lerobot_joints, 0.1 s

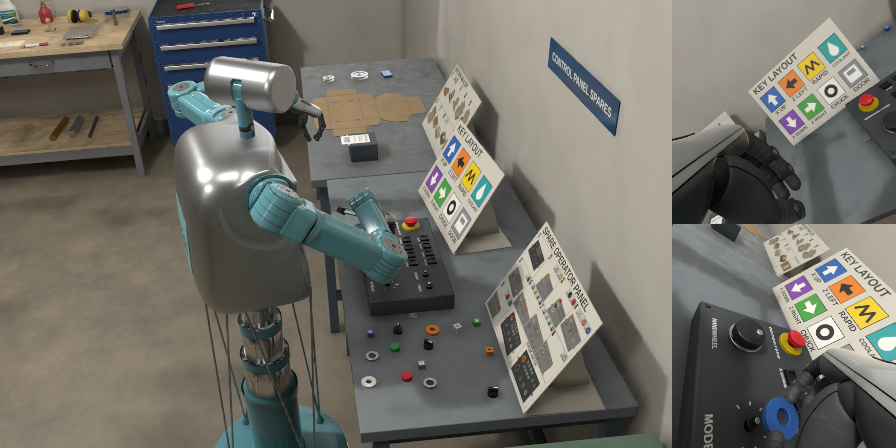R joints 55 12 -84 99 23 -71 56, 411 68 96, -1 0 -100, 85 53 -1, 20, tips 17 22 107, 17 70 108, 6 45 63. L joints 96 113 -83 139 79 -64 29, 312 420 319, 0 1 -100, -100 -1 0, 8, tips 15 -35 125, 24 -58 125, 6 -59 126. Torso joints 415. Base. Camera -232 -1640 1304, 24 82 -53, 95 -31 -6
{"right_j1.pos": 55.3, "right_j2.pos": 11.8, "right_j3.pos": -83.6, "right_j4.pos": 98.9, "right_j5.pos": 23.4, "right_j6.pos": -71.4, "right_j7.pos": 56.2, "right_grip.pos": 20, "right_thumb_x.pos": 16.8, "right_thumb_y.pos": 22.5, "right_thumb_z.pos": 106.8, "right_index_x.pos": 17.3, "right_index_y.pos": 69.6, "right_index_z.pos": 107.7, "right_middle_x.pos": 6.0, "right_middle_y.pos": 44.6, "right_middle_z.pos": 63.1, "left_j1.pos": 96.3, "left_j2.pos": 113.3, "left_j3.pos": -82.8, "left_j4.pos": 139.1, "left_j5.pos": 79.2, "left_j6.pos": -64.4, "left_j7.pos": 29.2, "left_grip.pos": 9, "left_thumb_x.pos": 14.8, "left_thumb_y.pos": -35.1, "left_thumb_z.pos": 124.6, "left_index_x.pos": 24.1, "left_index_y.pos": -58.4, "left_index_z.pos": 125.2, "left_middle_x.pos": 6.3, "left_middle_y.pos": -58.8, "left_middle_z.pos": 125.7, "t1.pos": 415.5, "forward.pos": 0.0, "left.pos": 0.0, "turn_left.pos": 0.0}

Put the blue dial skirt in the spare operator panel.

{"right_j1.pos": 52.8, "right_j2.pos": 9.9, "right_j3.pos": -84.9, "right_j4.pos": 95.9, "right_j5.pos": 20.0, "right_j6.pos": -70.0, "right_j7.pos": 57.9, "right_grip.pos": 4, "right_thumb_x.pos": 16.8, "right_thumb_y.pos": 28.0, "right_thumb_z.pos": 104.7, "right_index_x.pos": 18.0, "right_index_y.pos": 63.8, "right_index_z.pos": 106.0, "right_middle_x.pos": 6.0, "right_middle_y.pos": 44.7, "right_middle_z.pos": 63.1, "left_j1.pos": 96.3, "left_j2.pos": 113.3, "left_j3.pos": -82.8, "left_j4.pos": 139.1, "left_j5.pos": 79.1, "left_j6.pos": -64.4, "left_j7.pos": 29.3, "left_grip.pos": 9, "left_thumb_x.pos": 14.8, "left_thumb_y.pos": -34.5, "left_thumb_z.pos": 124.3, "left_index_x.pos": 23.9, "left_index_y.pos": -59.1, "left_index_z.pos": 126.0, "left_middle_x.pos": 6.3, "left_middle_y.pos": -59.0, "left_middle_z.pos": 125.7, "t1.pos": 415.7, "forward.pos": 0.0, "left.pos": 0.0, "turn_left.pos": 0.0}
